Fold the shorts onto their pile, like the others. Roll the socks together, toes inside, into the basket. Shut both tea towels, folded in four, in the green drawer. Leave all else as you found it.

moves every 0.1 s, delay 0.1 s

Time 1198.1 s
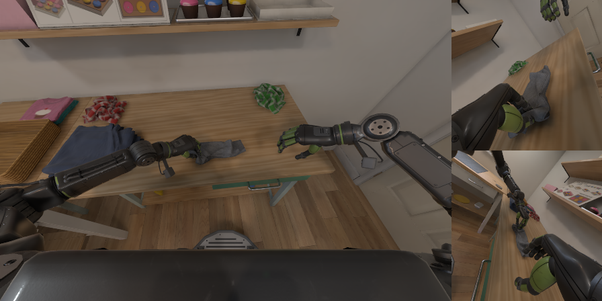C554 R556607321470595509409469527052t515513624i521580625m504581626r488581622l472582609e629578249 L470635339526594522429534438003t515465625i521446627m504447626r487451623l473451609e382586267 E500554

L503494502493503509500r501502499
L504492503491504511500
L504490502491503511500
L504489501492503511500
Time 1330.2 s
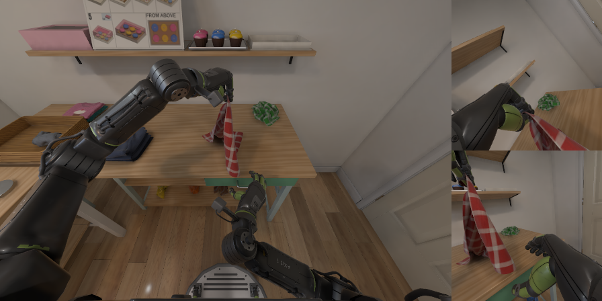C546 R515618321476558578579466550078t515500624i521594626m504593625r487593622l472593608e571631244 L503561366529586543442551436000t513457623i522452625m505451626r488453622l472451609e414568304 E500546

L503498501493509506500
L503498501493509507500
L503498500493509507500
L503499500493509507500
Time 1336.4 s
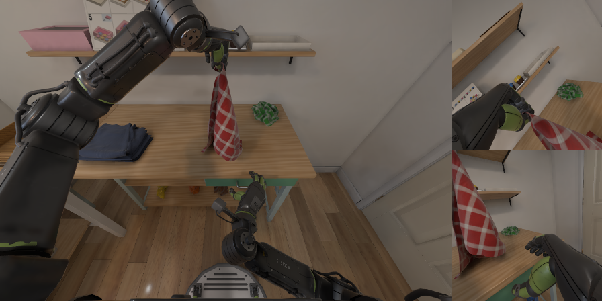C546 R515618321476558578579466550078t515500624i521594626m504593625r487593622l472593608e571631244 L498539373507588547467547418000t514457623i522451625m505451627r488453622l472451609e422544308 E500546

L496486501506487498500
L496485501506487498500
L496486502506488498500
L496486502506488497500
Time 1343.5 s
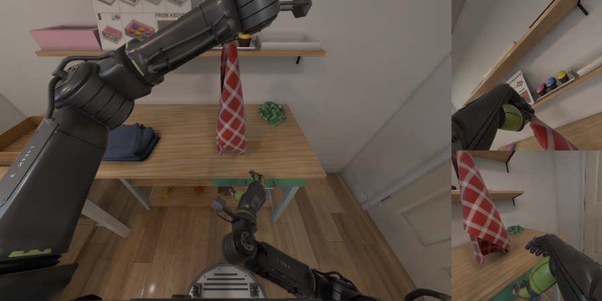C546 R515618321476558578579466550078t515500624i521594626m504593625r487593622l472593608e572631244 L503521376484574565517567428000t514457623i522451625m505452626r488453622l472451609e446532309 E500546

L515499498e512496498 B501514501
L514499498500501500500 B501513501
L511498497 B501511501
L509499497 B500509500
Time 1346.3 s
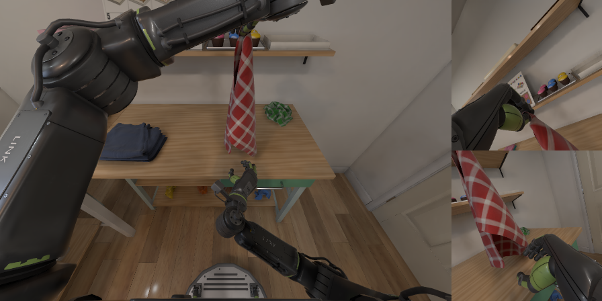C546 R512618338473543586587472541041t515520624i521576625m504576625r487578622l473580609e566630252 L512517375485574565516567427000t514457623i522451625m505452626r488453622l472451609e453521304 E500546

R496500513504501503500m500501500 L499495499
R497500510503501503500 L500496498
R498499508502501503500 L500496498
R498499508502501502500 L500497498
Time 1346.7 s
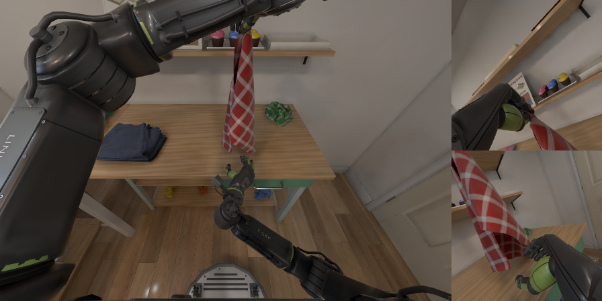C546 R510618344473537589589474538045t515517624i521577625m504577625r487578622l473580609e563630255 L512516375485574565516567427000t514457623i522451625m505452626r488453622l472451609e453519303 E500546

R498499507502501502500 L500497498e500496498
R498499504 L499497499e500495498
hold
hold
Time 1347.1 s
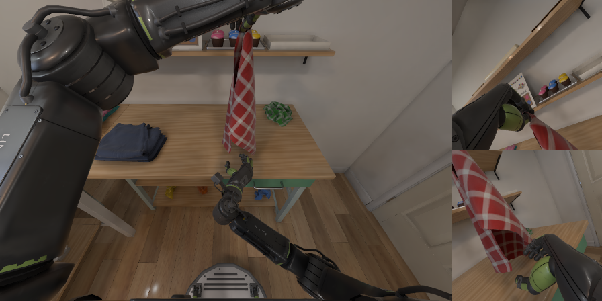C546 R510618347473534590590476536046t515517624i521577625m504577625r487578622l473580609e562629256 L512515375485574565516567427000t514457623i522451625m505452626r488453622l472451609e453518303 E500546

hold
hold
hold
R500499499 L499499498
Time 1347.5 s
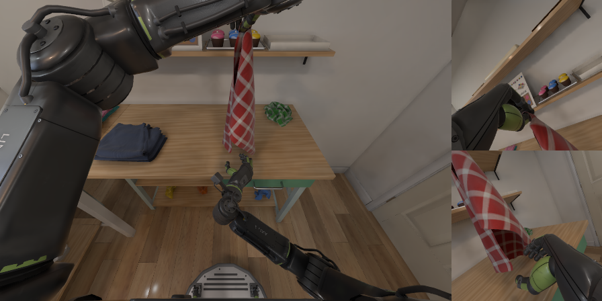C546 R510618347473534590590476536046t515517624i521577625m504577625r487578622l473580609e562629256 L512515375485574565516567427000t514457623i522451625m505452626r488453622l472451609e453518303 E500546

hold
hold
hold
hold
hold
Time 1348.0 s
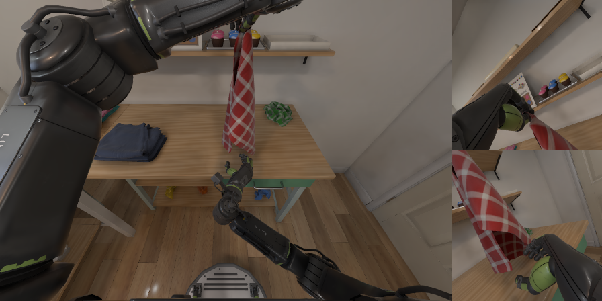C546 R510618347473534590590476536046t515517624i521577625m504577625r487578622l473580609e562629256 L512515375485574565516567427000t514457623i522451625m505452626r488453622l472451609e453518303 E500546

hold
R499500505501498500500
R499500510501496500500
R500500512500496500500
R500501512500496500500
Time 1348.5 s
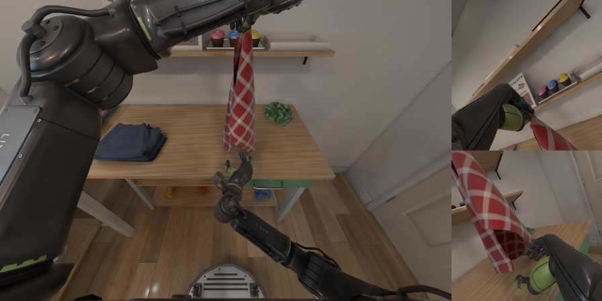C546 R509618349470534589589476539046t515517624i521577625m504577625r487578622l473580609e563629257 L512515375485574565516567427000t514457623i522451625m505452626r488453622l472451609e453518303 E500546

R499500513500495500500
R498500513500495500500
R499500512500495500500e507496511
R499500512500496500500e507495511
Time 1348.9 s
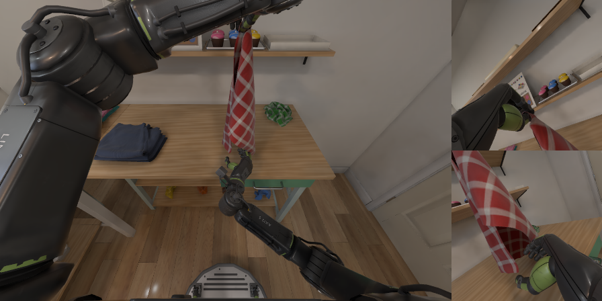C546 R509619355464534587586476545046t515517624i521577625m504577625r487578622l473580609e565628260 L512515375485574565516567427000t514457623i522451625m505452626r488453622l472451609e453518303 E500546

R497501511 L500498498
R495501510500499500500
R494501509 L499499498
R494501510
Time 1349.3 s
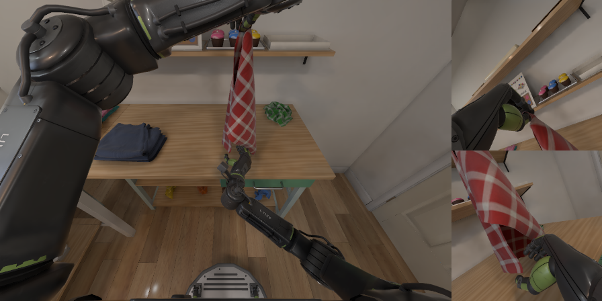C546 R508620360461534586584476548046t515517624i521577625m504577625r487578622l473580609e565626264 L512515375485574565516567427000t514457623i522451625m505452626r488453622l472451609e453518303 E500546

R494500510
R495500510
R495501510
R495501509
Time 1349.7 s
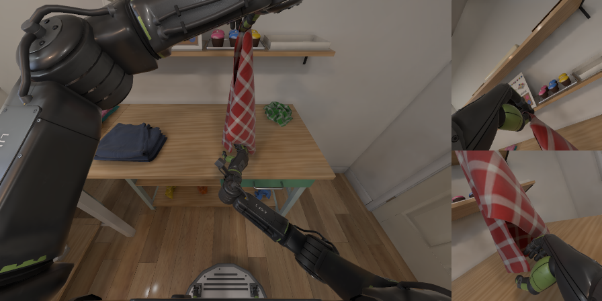C546 R505621366461534586584476548046t515517624i521577625m504577625r487578622l473580609e561625268 L512515375485574565516567427000t514457623i522451625m505452626r488453622l472451609e453518303 E500546

R496499505
hold
hold
hold
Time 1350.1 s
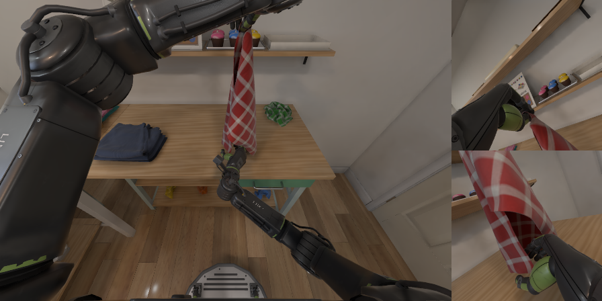C546 R504621368461534586584476548046t515517624i521577625m504577625r487578622l473580609e560624269 L512515375485574565516567427000t514457623i522451625m505452626r488453622l472451609e453518303 E500546

hold
hold
hold
hold
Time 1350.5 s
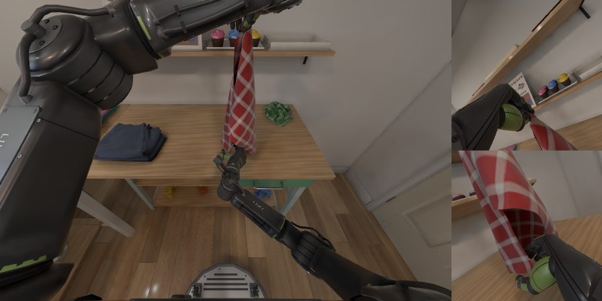C546 R504621368461534586584476548046t515517624i521577625m504577625r487578622l473580609e560624269 L512515375485574565516567427000t514457623i522451625m505452626r488453622l472451609e453518303 E500546

hold
hold
hold
R500499499
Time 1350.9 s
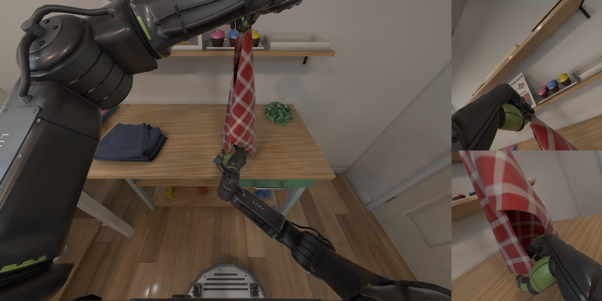C546 R504621368461534586584476548046t515517624i521577625m504577625r487578622l473580609e560624269 L512515375485574565516567427000t514457623i522451625m505452626r488453622l472451609e453518303 E500546

hold
hold
hold
hold
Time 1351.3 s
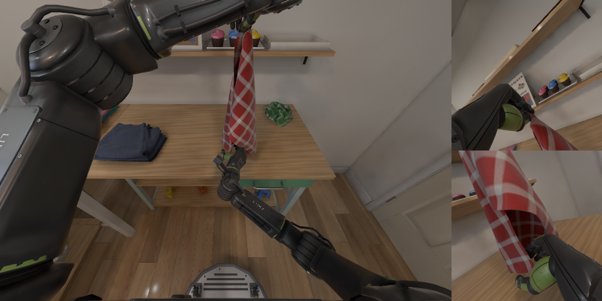C546 R504621368461534586584476548046t515517624i521577625m504577625r487578622l473580609e560624269 L512515375485574565516567427000t514457623i522451625m505452626r488453622l472451609e453518303 E500546

hold
hold
hold
hold
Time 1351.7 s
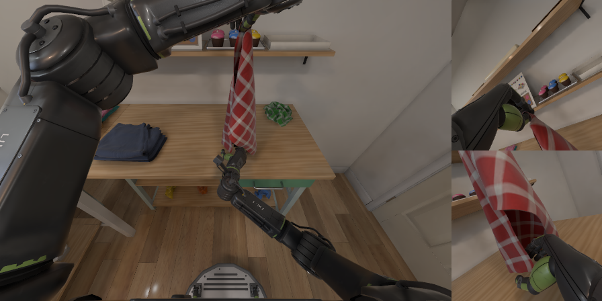C546 R504621368461534586584476548046t515517624i521577625m504577625r487578622l473580609e560624269 L512515375485574565516567427000t514457623i522451625m505452626r488453622l472451609e453518303 E500546

hold
Rt500504500i500495500m500496500r500495500l500494500
Rt500505500
Ri500495500m500496500r500495500l500494500
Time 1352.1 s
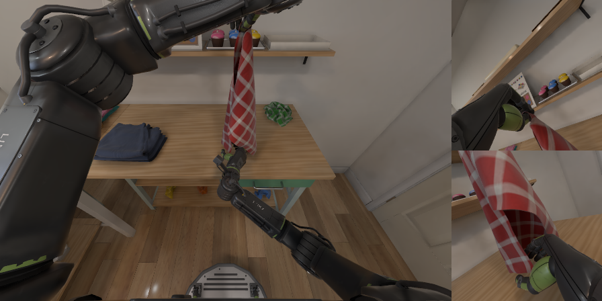C546 R504621368461534586584476548041t515519624i521575625m504575625r487575622l473576609e560624269 L512515375485574565516567427000t514457623i522451625m505452626r488453622l472451609e453518303 E500546

Rt500504500i500495500m500496500r500495500l500495500
Rt500503500i500495500m500496500r500495500l500495500
Rt500503500i500495500m500496500r500494500l500495500
Rt500503500i500495500m500496500r500494500l500495500
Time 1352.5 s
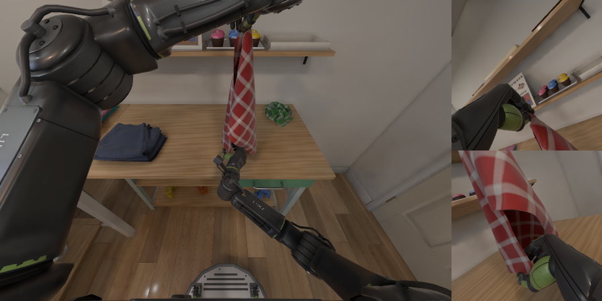C546 R504621368461534586584476548031t515523624i521568625m504570625r487569622l473570609e560624269 L512515375485574565516567427000t514457623i522451625m505452626r488453622l472451609e453518303 E500546

Rt500504500i500495500m500496500r500494500l500495500
Ri500495500m500496500r500494500l500495500
Rt500504500i500495500m500496500r500494500l500496500
Rt499504500i500495500m500496500r500494500l500496500
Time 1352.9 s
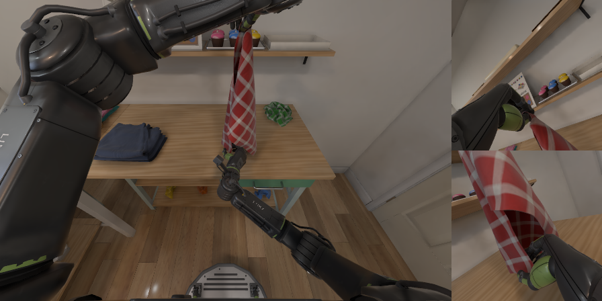C546 R504621368461534586584476548021t516527624i521562626m504565625r487561622l472563609e560624269 L512515375485574565516567427000t514457623i522451625m505452626r488453622l472451609e453518303 E500546

Rt499504500i500494500m500496500r500494500l500496500
Rt500504500i500494500m500496500r500494500l500496500
Rt500504500i500494500m500496500r500494500l500496500
Rt500504500i500494499m500496500r500494500l500495500
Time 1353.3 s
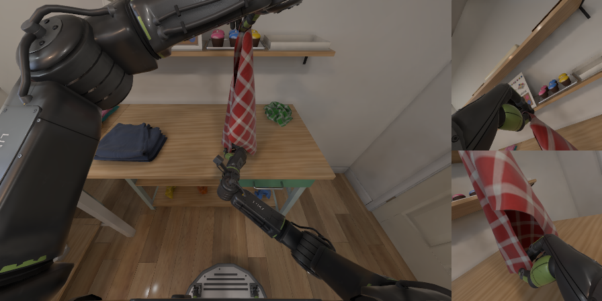C546 R504621368461534586584476548010t515532624i521555626m504560625r487553622l472558609e560624269 L512515375485574565516567427000t514457623i522451625m505452626r488453622l472451609e453518303 E500546

Rt500504500i500494499m500495500r500495499l500495500
Rt500505500i500495499m500495500l500495500
Rt500505500m500495500l500495500
Rt500506500m500495500
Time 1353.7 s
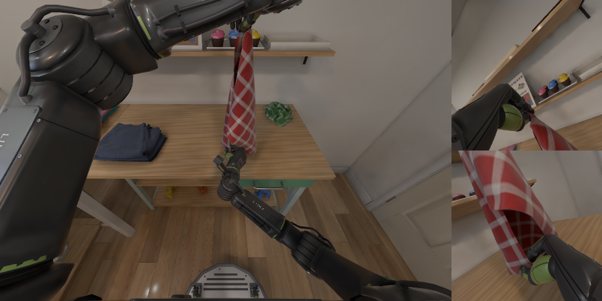C546 R504621368461534586584476548000t515536625i522550625m504553625r487547621l472551609e560624269 L512515375485574565516567427000t514457623i522451625m505452626r488453622l472451609e453518303 E500546

Rt500507500m500495500
Rt500508500m500495500
Ri499498499m500499500
Rt502517494i498491497m500496498
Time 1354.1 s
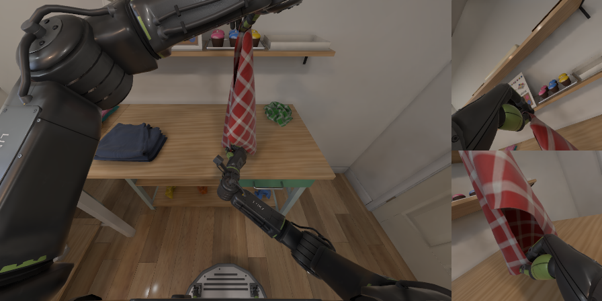C546 R504621368461534586584476548000t514538626i522551626m504550626r487547621l472549609e560624269 L512515375485574565516567427000t514457623i522451625m505452626r488453622l472451609e453518303 E500546

Rt503531487i498483492m501490495
Rt505540480i497477489m501487493
hold
hold
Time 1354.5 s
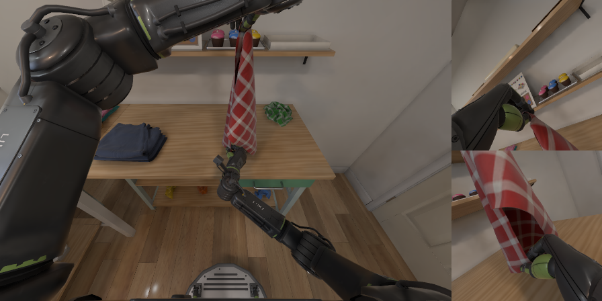C546 R504621368461534586584476548000t515541626i521551626m507550626r487547621l472549609e560624269 L512515375485574565516567427000t514457623i522451625m505452626r488453622l472451609e453518303 E500546

Rt504538481m497487493
hold
hold
hold
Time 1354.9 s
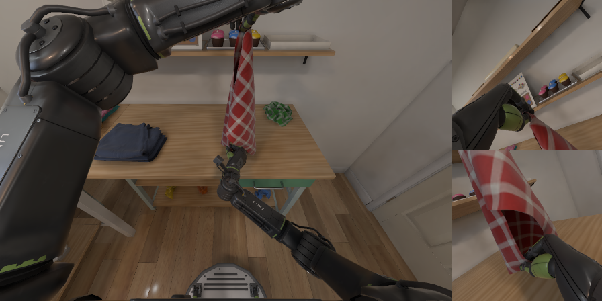C546 R504621368461534585584476548000t515543625i522551626m504549626r487547621l472549609e560624269 L512515375485574565516567427000t514457623i522451625m505452626r488453622l472451609e453518303 E500546

hold
hold
hold
hold
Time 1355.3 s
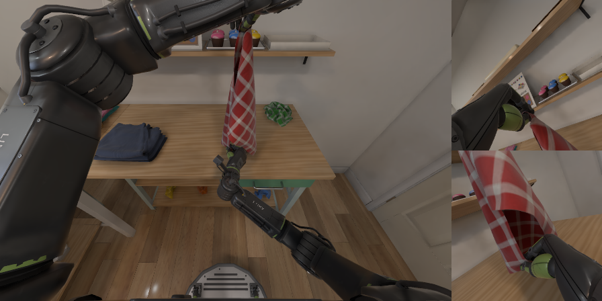C546 R504621368461534585584476548000t515543625i522551626m503548626r487547621l472549609e560624269 L512515375485574565516567427000t514457623i522451625m505452626r488453622l472451609e453518303 E500546

hold
hold
hold
hold
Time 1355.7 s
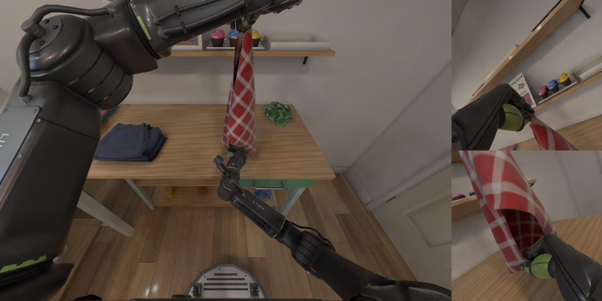C546 R504621368461534585584476548000t515543625i522551626m503548626r487547621l472549609e560624269 L512515375485574565516567427000t514457623i522451625m505452626r488453622l472451609e453518303 E500546

hold
hold
hold
hold
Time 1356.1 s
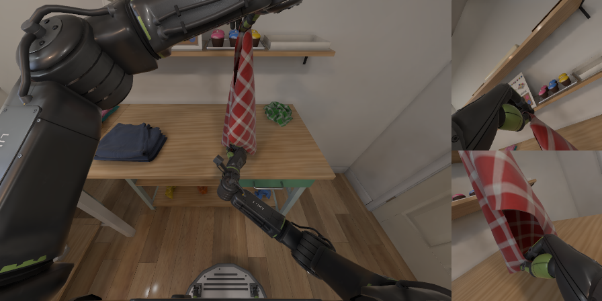C546 R504621368461534585584476548000t515543625i522551626m503548626r487547621l472549609e560624269 L512515375485574565516567427000t514457623i522451625m505452626r488453622l472451609e453518303 E500546

hold
hold
hold
hold
R505496490499498496500 L493500497503500495500
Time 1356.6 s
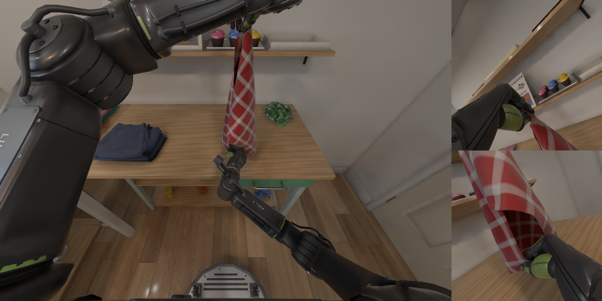C546 R504621368461534585584476548000t515543625i522551626m503548626r487547621l472549609e560624269 L512515375485574565516567427000t514457623i522451625m505452626r488453622l472451609e453518303 E500546

R510493481498496492500 L486501496506500490500
R511491477497495491500e525500493 L482502495508500487500
R510491477497495491500e525499495 L483502495508500487500
R511492478497495491500e524498494 L484502496507500488500
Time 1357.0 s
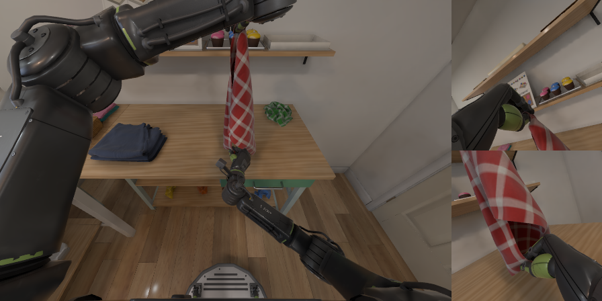C546 R508619362460540582579470553000t515543625i523551626m503548626r487547621l472549609e567625266 L508516374494571571525570433000t514457623i522451625m505452626r488453622l472451609e445521304 E500546

R511492478497495492500e522498493 L484502497507500488500
R512491478497496492500e521496494 L484502496508500488500
R511491478497496491500 L484503496508500488500
R511491478497495491500 L484502496507500487500
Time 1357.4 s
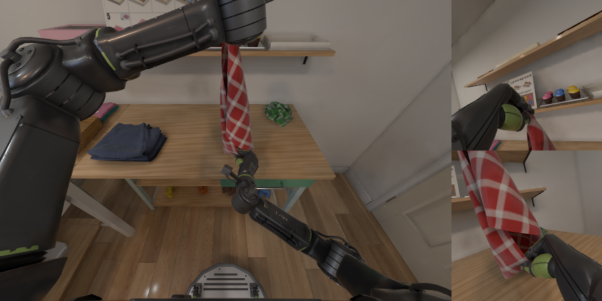C546 R513616351460550577570462561000t515544625i523552626m503548626r487547621l472549609e580623262 L501517373508561579539571442000t514457623i522451625m505452626r488453622l472451609e433527306 E500546

R511492480497495491500 L484503496506499487500
R515489487497495491500 L483505496502499486500e483512500
R518486495497495492500 L482507496498500485500e482512499
R520485500498496492500 L481508496495501484500e483514499
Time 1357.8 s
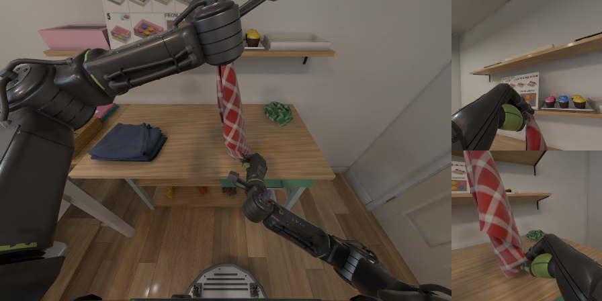C546 R518613344462558572561457567000t515544625i523552626m503548626r487547621l472549609e587621261 L495518372517553583552567446000t514457623i522450625m505452626r488453622l472451609e428532307 E500546

R519486500497496491500 L481509496494501484500e482514498
R519485500497495491500 L481508496495500484500
R520485500497495492500 L481508496495500485500
R520486499497496492500e524478505 L482509496495500485500
